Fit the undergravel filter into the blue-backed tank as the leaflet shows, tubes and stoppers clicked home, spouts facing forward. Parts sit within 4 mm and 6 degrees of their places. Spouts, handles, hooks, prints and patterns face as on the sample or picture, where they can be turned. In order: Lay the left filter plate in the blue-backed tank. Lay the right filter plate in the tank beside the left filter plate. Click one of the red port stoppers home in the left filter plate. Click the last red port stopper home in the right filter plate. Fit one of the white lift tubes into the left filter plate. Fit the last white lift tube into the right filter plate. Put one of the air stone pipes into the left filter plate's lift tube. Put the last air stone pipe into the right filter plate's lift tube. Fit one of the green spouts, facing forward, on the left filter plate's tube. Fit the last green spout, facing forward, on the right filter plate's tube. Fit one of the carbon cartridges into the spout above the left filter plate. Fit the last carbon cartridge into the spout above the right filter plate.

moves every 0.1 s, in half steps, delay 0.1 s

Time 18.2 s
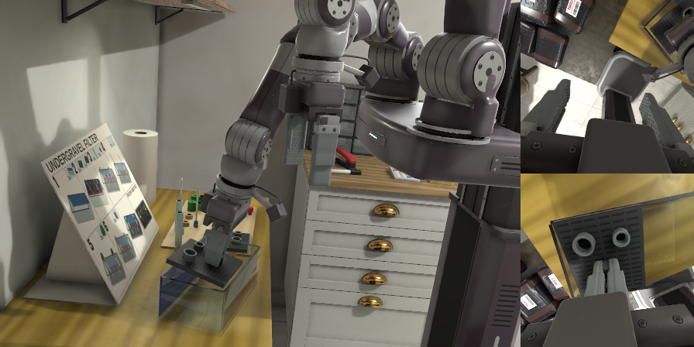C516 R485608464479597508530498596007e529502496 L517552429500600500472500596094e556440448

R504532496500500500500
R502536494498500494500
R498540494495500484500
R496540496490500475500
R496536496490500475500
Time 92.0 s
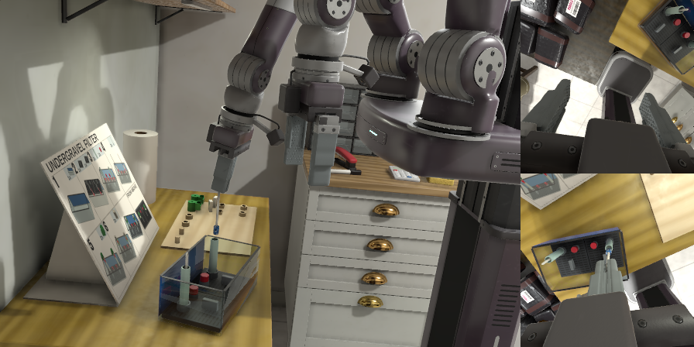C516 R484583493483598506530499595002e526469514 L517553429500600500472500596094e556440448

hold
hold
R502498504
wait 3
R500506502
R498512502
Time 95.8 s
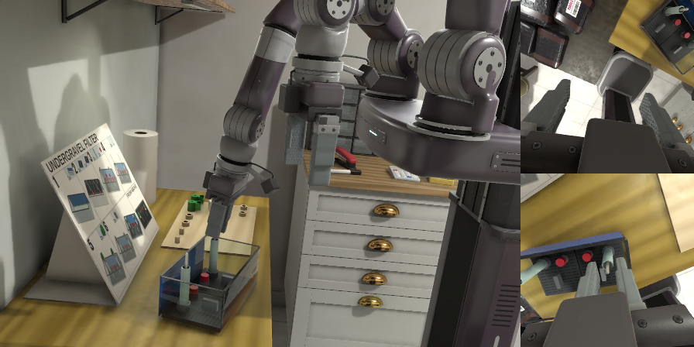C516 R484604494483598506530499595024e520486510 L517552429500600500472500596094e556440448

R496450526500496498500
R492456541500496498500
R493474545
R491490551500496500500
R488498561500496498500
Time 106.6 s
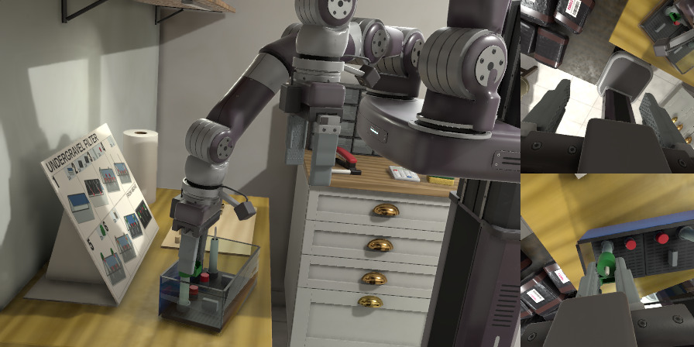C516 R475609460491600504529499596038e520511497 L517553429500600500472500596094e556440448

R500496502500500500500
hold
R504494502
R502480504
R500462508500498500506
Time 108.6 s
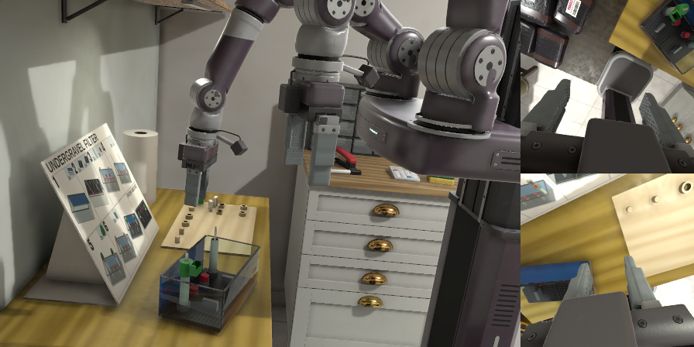C516 R470599524495600501520500598044e507482533 L517552429500600500472500596094e556440448

R491504609502496498500
R491506609502496498500
R493508611502496498500
R493508609
R491510609502498498500
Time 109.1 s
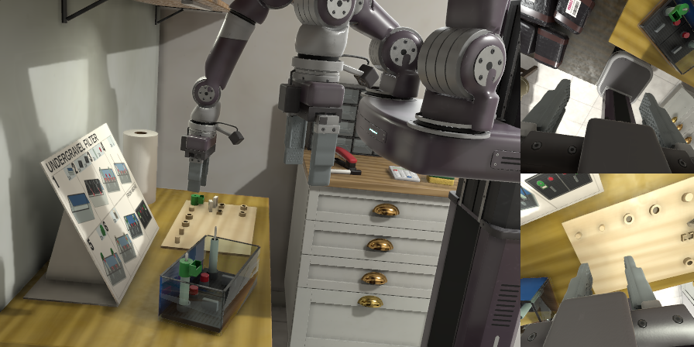C516 R468602554497600500517500599044e503483553 L517552430500600500472500596094e556440448

R491512607500496498500
R491514607500496500500
R493520607502496500500
R491522607502496498500
R490528605502496498500
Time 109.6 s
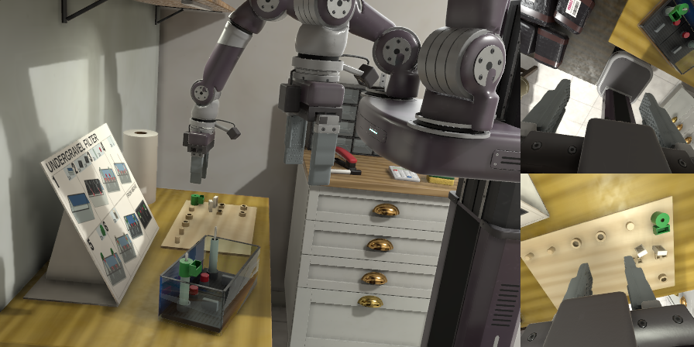C516 R465606583499600499513501599044e503491573 L517552430500600500472500596094e556440448

R492536601502496500500
R493546585502496500500
R494552564
R496546536502498500500
R499534512
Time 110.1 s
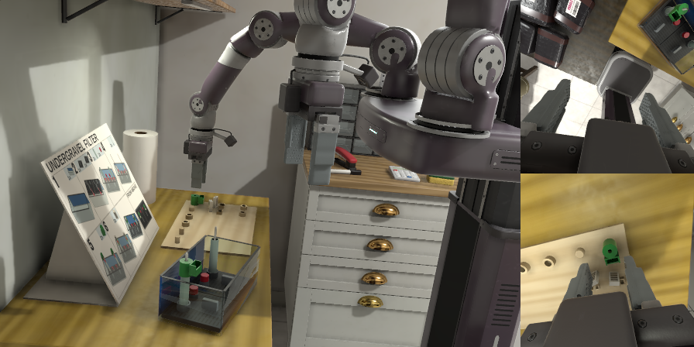C516 R464620603500600499509501600044e504508585 L517552430500600500472500596094e556440448

R498518502
R500504500
hold
hold
hold
hold
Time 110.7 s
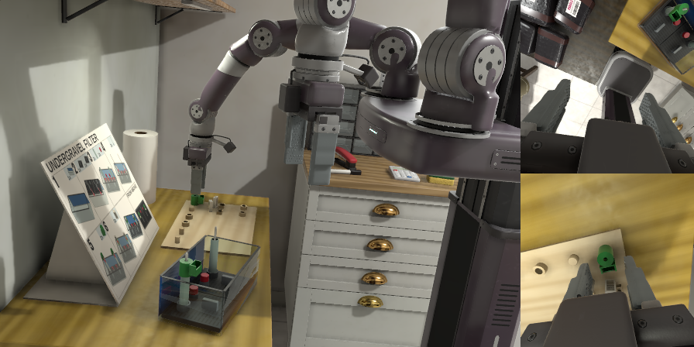C516 R463621604500600500509500600044e504510585 L517552430500600500472500596094e556440448

R502498498
R502498496
hold
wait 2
R502512500500494500500
R502528500500490500500
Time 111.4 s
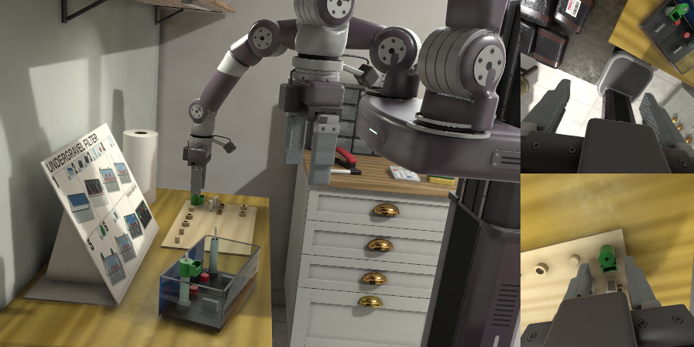C516 R463622603500600500509500600044e504511585 L517552430500600500472500596094e556440448

R502532500500492500500e496530502 Le498502500
R500526500
R502514500
R502502500
hold
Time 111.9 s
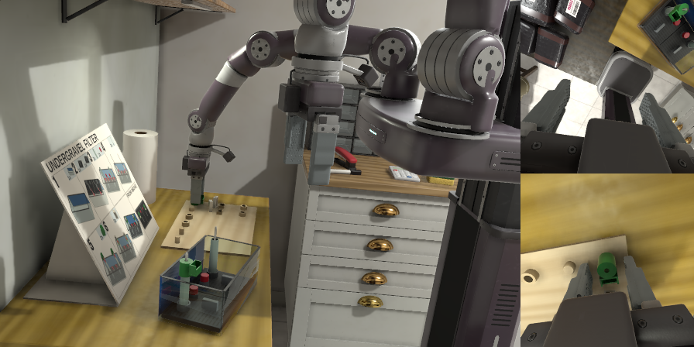C516 R463628603500600500504500600044e503517585 L517552430500600500472500596094e556440448

hold
R502498498500500500460
R502498498500500500460
R502498500500500500465
R502498500
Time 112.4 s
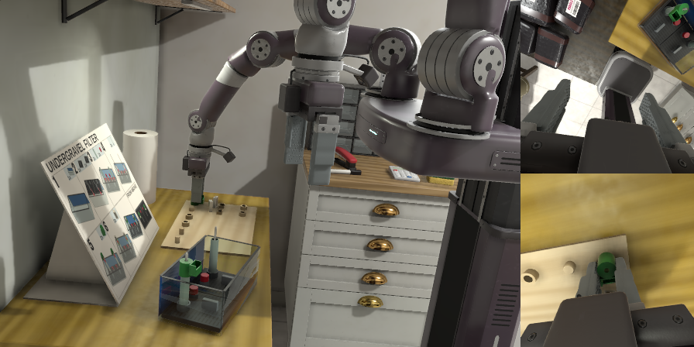C516 R463628603500600500504500600022e503517585 L517552430500600500472500596094e556440448

hold
hold
R502484500
R502468498
R502456496500502500500
R503448490
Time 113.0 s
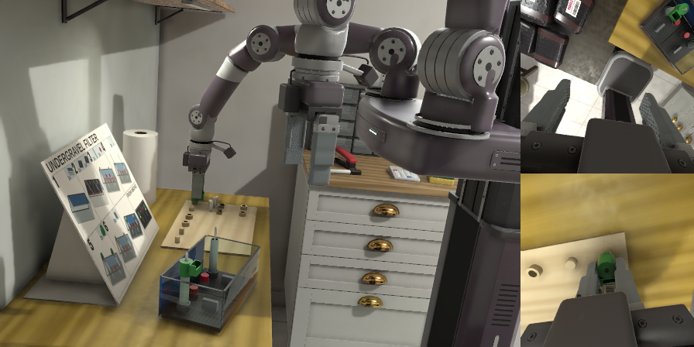C516 R464621603500600500505500600022e503511585 L517552430500600500472500596094e556440448

R508436471500504500500
R513428449500506500500
R516432429500506498500
R519442415498506498500
R520452407498506498500
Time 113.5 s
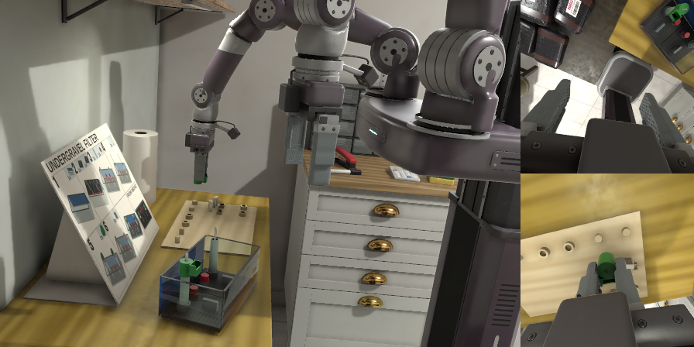C516 R466606588499600501510499600022e503490576 L517552430500600500472500596094e556440448

R522462402498506498500
R522470400498506500500
R522474400498506500500
R522478398498506498500
R522482398498506498500
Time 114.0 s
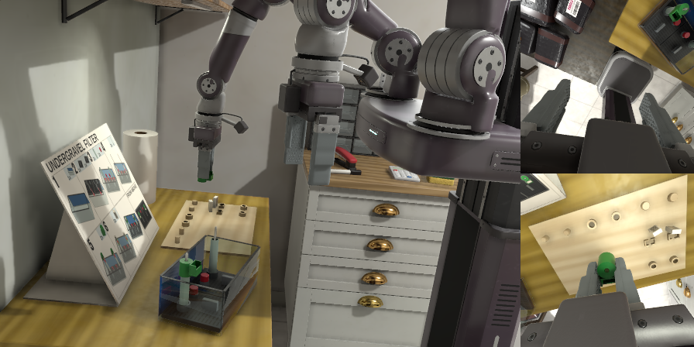C516 R472598561500600500516500599022e505479558 L517552430500600500472500596094e556440448

R522486396498506500500
R522488396498508500500
R522488396498508500500
R524490398498506500500
R524492396498506500500
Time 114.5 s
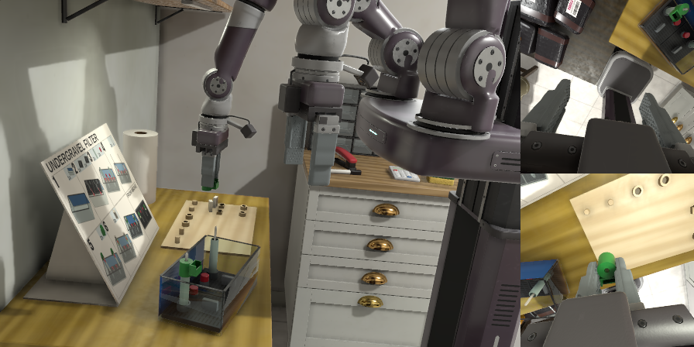C516 R477595534500600500522500598022e508475539 L517552430500600500472500596094e556440448

R524494394498506498500
R524496394498506498500
R522498398498506500500
R520496405498506500500
R521496413498504500500
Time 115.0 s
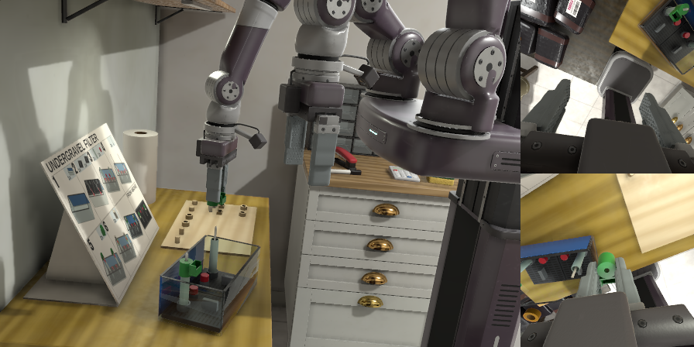C516 R483594506500600501528499596022e514476521 L517552429500600500472500596094e556440448

R516498429498504500500
R513502447
R508508465498502500500
R507512482
R504508492
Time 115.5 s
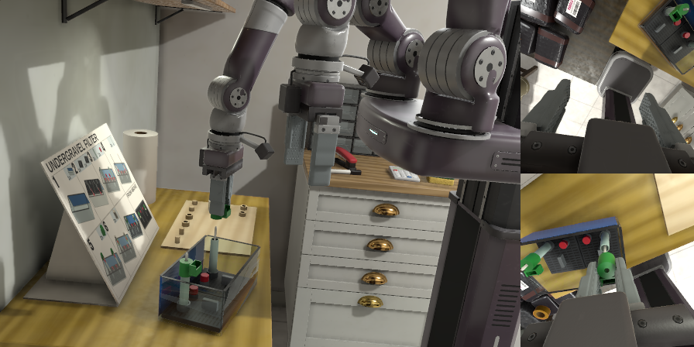C516 R486595493500600500530500595022e517479513 L517552429500600500472500596094e556440448

hold
R502498502
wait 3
R500498504
hold
hold
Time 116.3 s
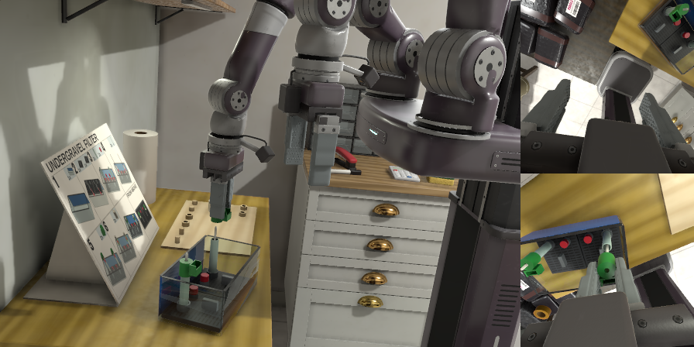C516 R485596493500600500530500595022e517479513 L517552429500600500472500596094e556440448

hold
R502508502502500500500
R500518500
R500526500
R502530502
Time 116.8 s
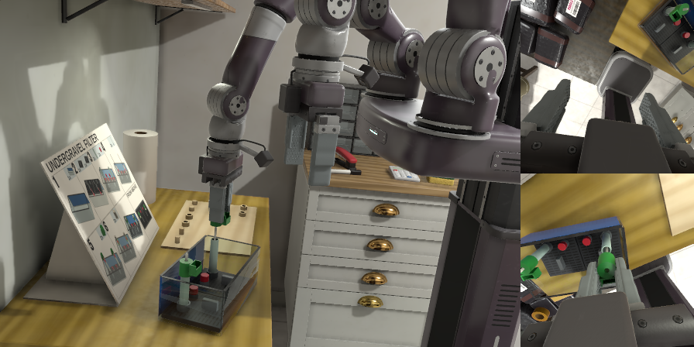C516 R485599493500600501530499595022e516483512 L517552429500600500472500596094e556440448

R502530504500500500500
R502524502
R502518502
R502514502
R502516502
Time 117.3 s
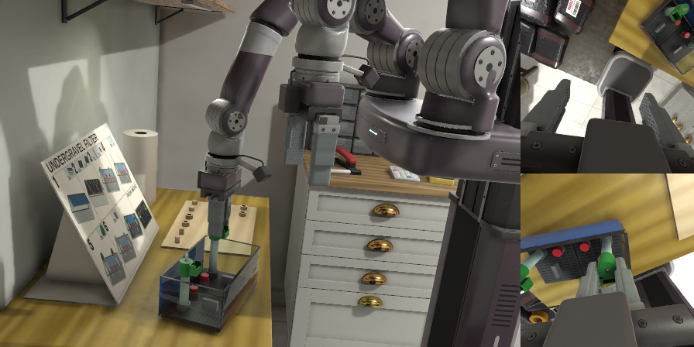C516 R485606493500600501530499595022e514488511 L517552429500600500472500596094e556440448

R502520502
R502522502
R502522504
R502514504
hold
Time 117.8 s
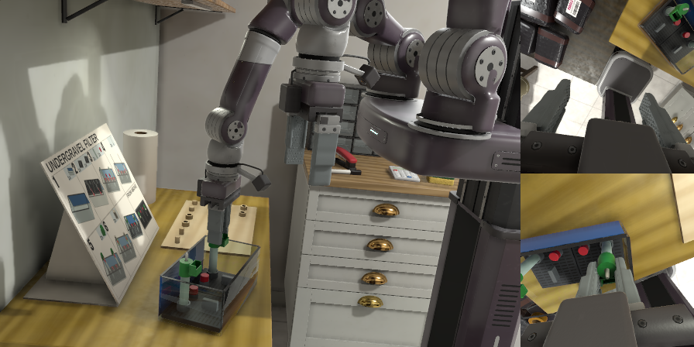C516 R485609493500600501530499595022e513491511 L518552429500600500472500596094e556440448

hold
R502506504
R502500502500500500516
hold
hold
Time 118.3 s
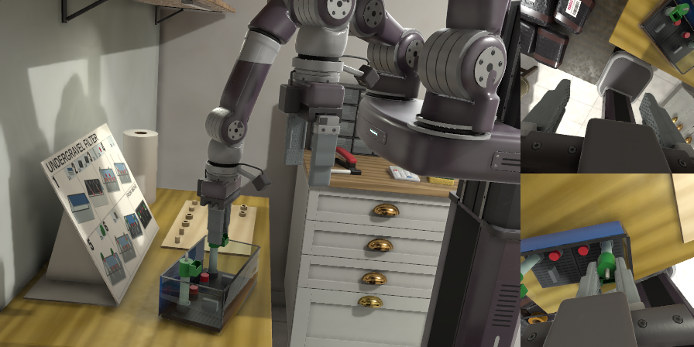C516 R485610493500600501530499595038e514491511 L517553429500600500472500596094e556441448

hold
R502494502
R502480502
R502466504
R500460508
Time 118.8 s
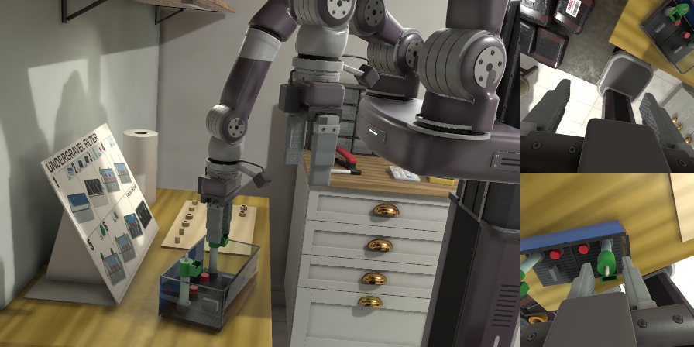C516 R485606493500600501530499595038e514488511 L517552429500600500472500596094e556440448

R501458514500500500487
R500464530
R497476548502498500500
R495488554
R497496556500500502500
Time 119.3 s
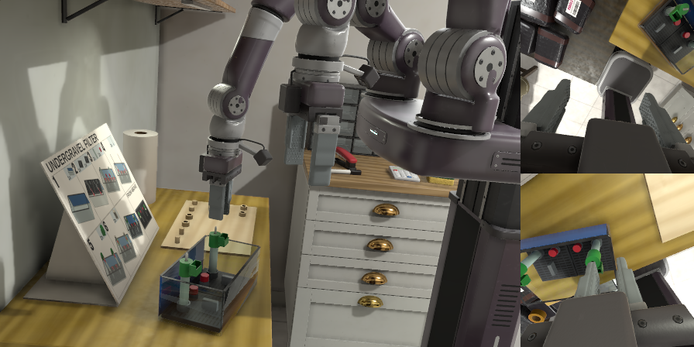C516 R484598503500600501529499596025e514480518 L517552429500600500472500596094e556440448

R496498572
R493498589502500502500
R492500601502500502500
R494502605
R493502607502500504500
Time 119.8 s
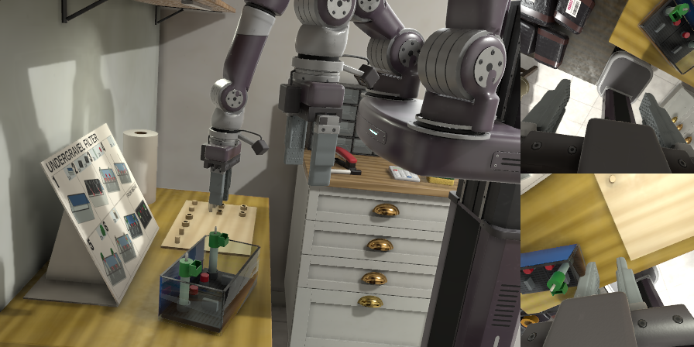C516 R483599526498600501529500596025e510477533 L517552429500600500472500596094e556440448

R493504607
R493504607
R493504607502500502500
R493508607502500504500
R492510605
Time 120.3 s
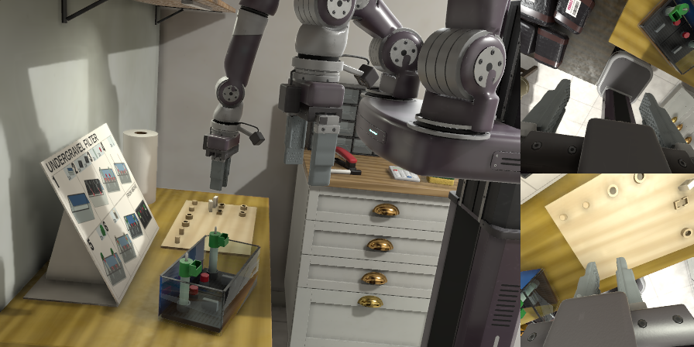C516 R481600554496600501529500596025e507477553 L517552430500600500472500596094e556440448

R491510607502498502500
R490512605502500504500
R492518605
R492522603502500502500
R492530601502498502500
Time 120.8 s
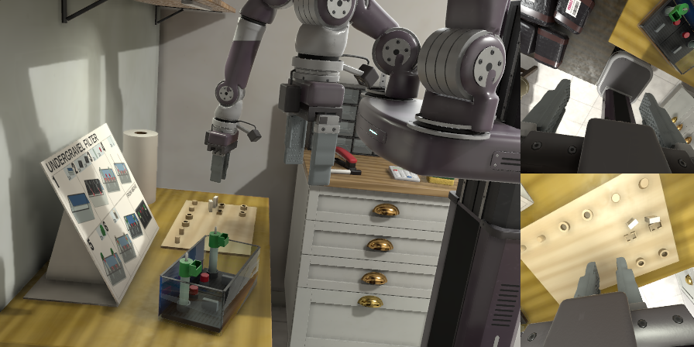C516 R478605583494600501529500596025e507483574 L517552430500600500472500596094e556440448

R494538595502500504500
R495546578
R496552558502500502500
R498546532
R499532510502500502500
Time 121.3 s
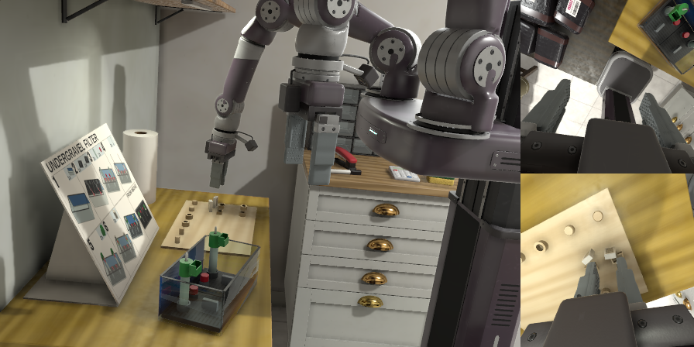C516 R477618601492600502528500596025e507497587 L517552430500600500472500596094e556440448

R500516502
R502504498
hold
hold
hold
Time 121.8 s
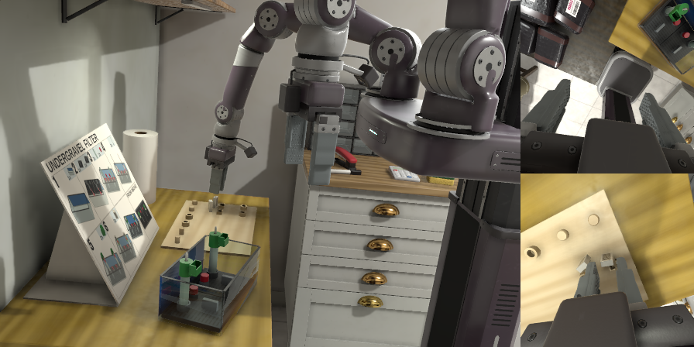C516 R477620601492600502528500596025e507499587 L517552430500600500472500596094e556440448

hold
hold
R502498498
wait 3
R502512498500498500500
R502524498
R502528500
R502524500
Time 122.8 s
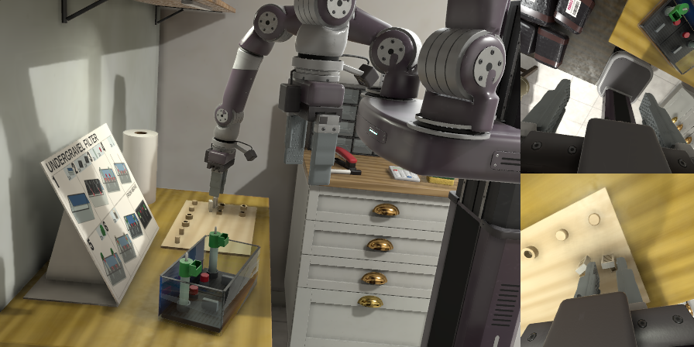C516 R477623601492600502528500596025e506503587 L517552430500600500472500596094e556440448

R502512500
R502502500
hold
R502498498500500500474
hold
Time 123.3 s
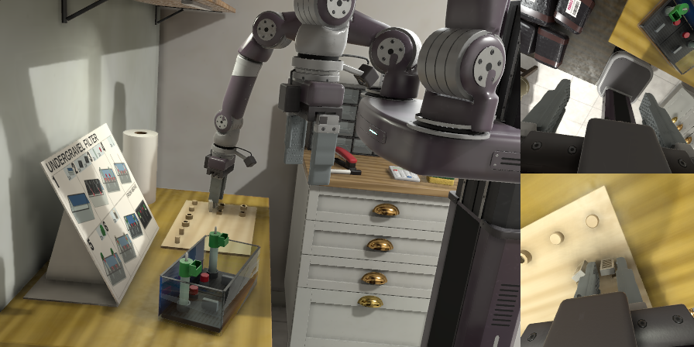C516 R477626601492600502528500596022e506505587 L517552430500600500472500596094e556440448

hold
hold
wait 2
R502484500e494484502 Le500502500
R502468498
R501452490
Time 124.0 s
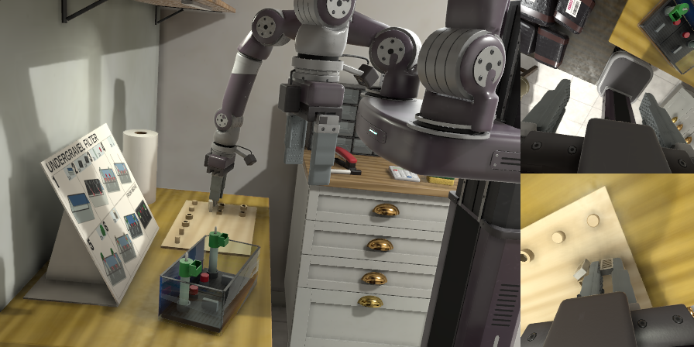C516 R477623601492600502528500596016e506501587 L517552430500600500472500596094e556441449

R503440476
R503432450500500500500
R501434424
R502442408
R504454400
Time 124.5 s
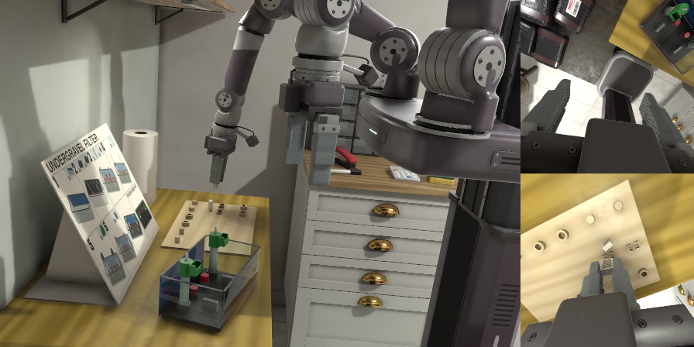C516 R477606585491600503528499596016e506484576 L517552430500600500472500596094e556441449

R504464396
R501470394498502500500
R503474390
R503478390
R503482390
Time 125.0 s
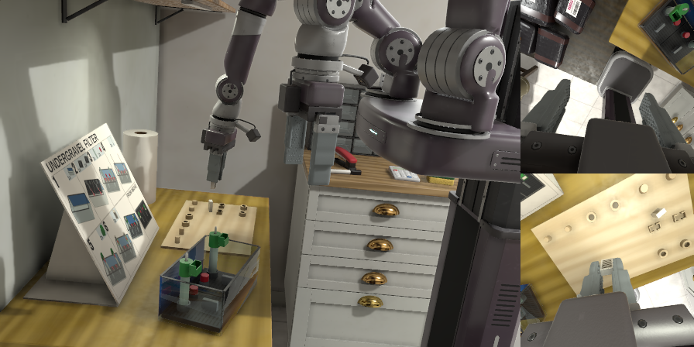C516 R477598557491600503529499596016e507476554 L517552430500600500472500596094e556441449

R503484388
R505486389
R505490391
R505490389
R505490387
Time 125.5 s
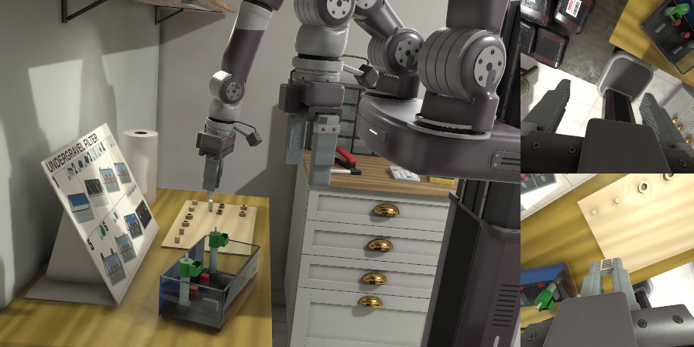C516 R478595528491600504529499596016e511475533 L517552430500600500472500596094e556441449

R503492388496502500500
R503494392
R503496392
R503496392
R503496390
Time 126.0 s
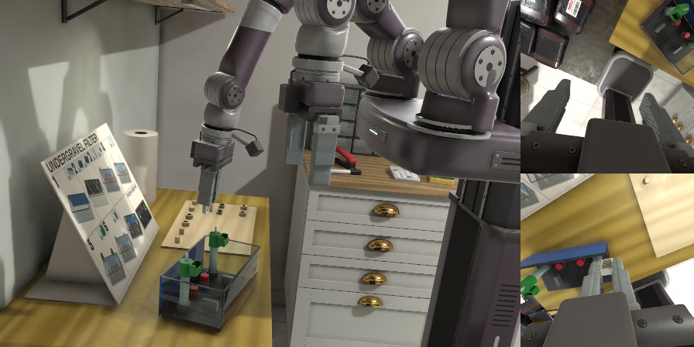C516 R478594498491600503530500596016e516478516 L517552429500600500472500596094e556441449

R505496391
R504496396
R504498402
R503498416498500500500
R502500434
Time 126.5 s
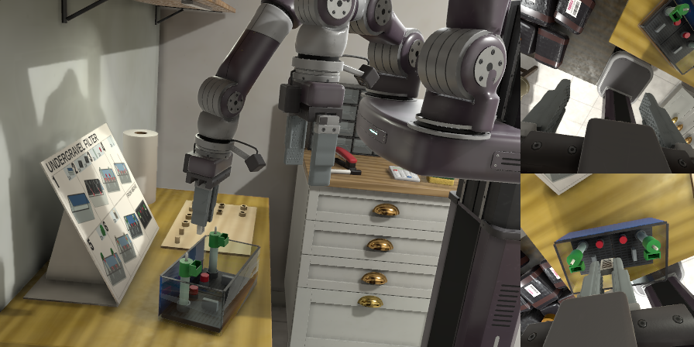C516 R478593471492600503530499595016e521488502 L517552429500600500472500596094e556441449

R502504442
R503510448
R502518464
R503522482
R502514494
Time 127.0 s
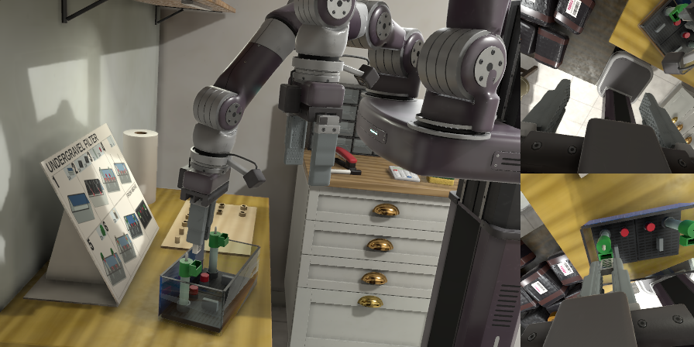C516 R478597459492600503530500595016e522498497 L517552429500600500472500596094e556441449

hold
hold
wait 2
R502498504
hold
R502498504
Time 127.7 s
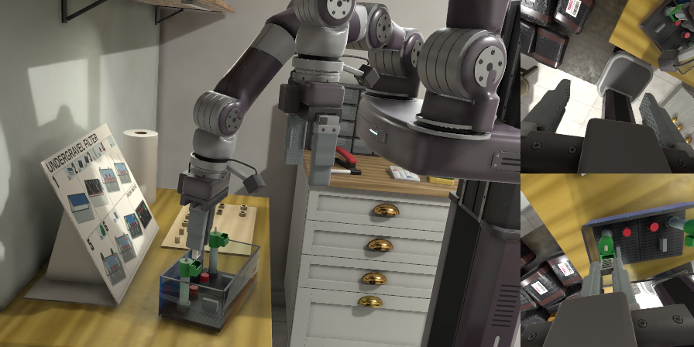C516 R478598459491600503530500596016e522498497 L517552429500600500472500596094e556441449

hold
hold
R502506502500502498500
R504512502
R504514502498502500500
R502514502
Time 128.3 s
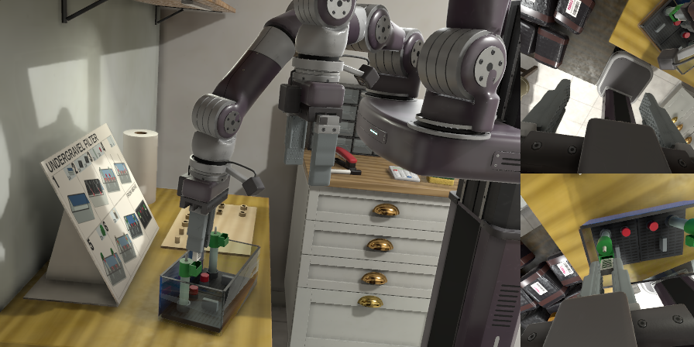C516 R478600459492600502531500595016e522500497 L517552429500600500472500596094e556441449

R500510502
R498506502
R498506504
R500510504
R502512502
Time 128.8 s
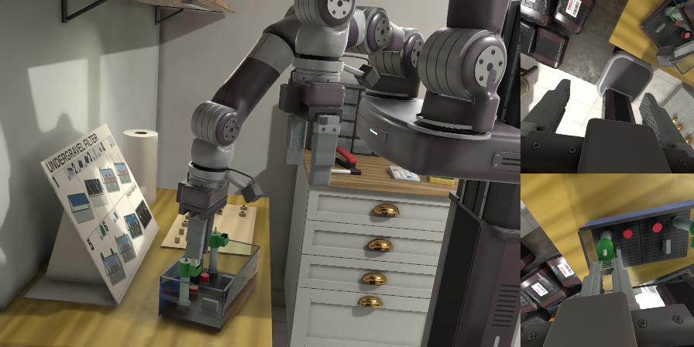C516 R478602459492600502531501595016e521503497 L517552429500600500472500596094e556441449

R502514502
R502518502
R502518504
R502512504
R502510504500500498500
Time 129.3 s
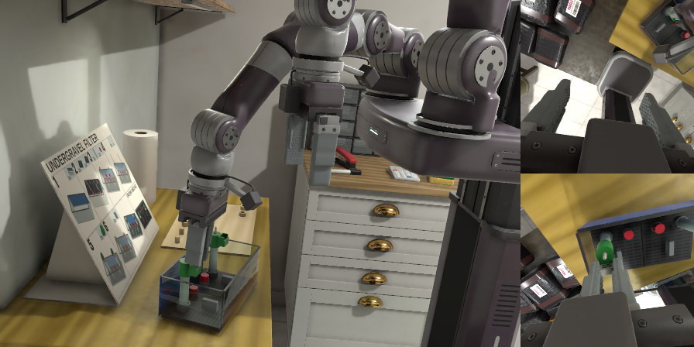C516 R478605459492600502531501595016e521505497 L517552429500600500472500596094e556441449

hold
hold
R502504504500500496500
R500498504498500494500
R500498504498500494500
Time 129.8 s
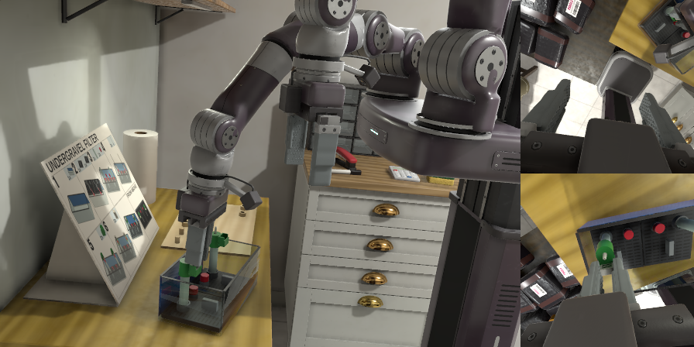C516 R478605459494600502531500595016e521506497 L517553429500600500472500596094e556441449

R500496504500500496518
hold
hold
hold
R502496502
